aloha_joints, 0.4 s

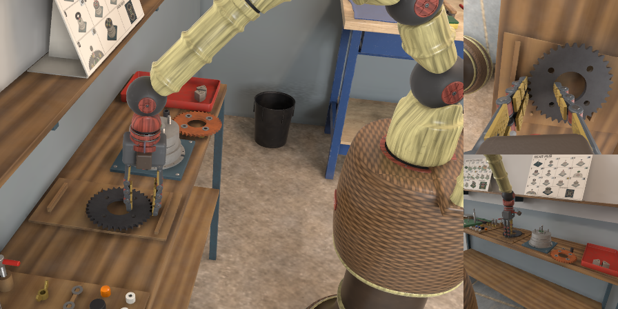R joints -17 32 32 73 2 40 -87, 656 232 35, 7 1 -100, 97 23 7, 45. Torso joints 246. Base. Camera 373 1166 800, 7 -84 -54, -99 -12 6
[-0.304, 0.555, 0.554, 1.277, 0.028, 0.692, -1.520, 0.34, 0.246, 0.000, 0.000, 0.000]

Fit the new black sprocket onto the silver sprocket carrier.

[-0.303, 0.543, 0.551, 1.282, 0.029, 0.700, -1.525, 0.27, 0.246, 0.000, 0.000, 0.000]
